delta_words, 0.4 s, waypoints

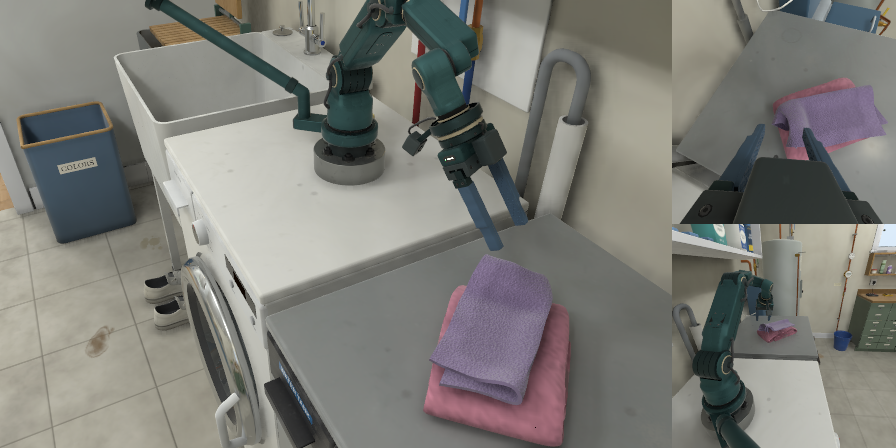R 229 451 612, 46 83 -32, -68 10 -73, 55. Camera 595, 0 59 81, 100 0 0

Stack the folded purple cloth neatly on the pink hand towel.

R left 13 down 1 away 13 tipaway 15 cw 25 tipright 22
